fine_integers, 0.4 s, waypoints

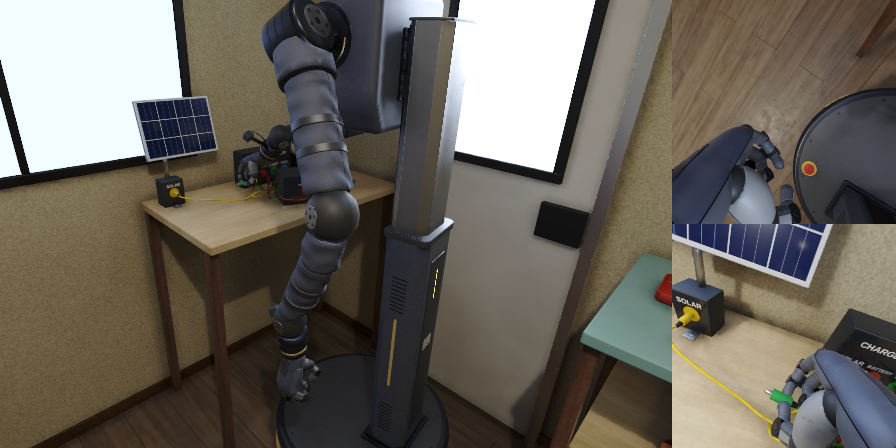R 548 -60 849, 9 33 -94, 97 -25 0, 0, tips 18 37 105, 18 58 107, 7 44 63, -10 42 56, -22 41 51. L 14 246 533, -33 -58 -74, -27 -70 66, 10, tips 17 -29 106, 17 -65 108, 6 -43 74, -10 -40 66, -21 -39 60. Base. Camera -479 874 1319, 52 -75 -40, -81 -58 3
54789,-5972,84936,-22873,-17794,-4083,0,1781,3717,10518,1846,5759,10725,659,4434,6323,-1035,4177,5612,-2169,4111,5112,1414,24625,53312,23805,-4907,-2866,1033,1737,-2881,10603,1747,-6513,10812,623,-4314,7440,-978,-4003,6598,-2103,-3887,5982,0,0,0

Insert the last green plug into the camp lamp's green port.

56402,-9025,87034,-27041,-11752,-4667,0,2178,6168,8678,2474,3236,8835,658,4437,6382,-1058,4202,5579,-2125,4109,5109,1430,24619,53298,23801,-4907,-2864,1047,1734,-2874,10603,1744,-6501,10811,620,-4326,7463,-985,-3998,6584,-2078,-3880,5989,-9,0,0
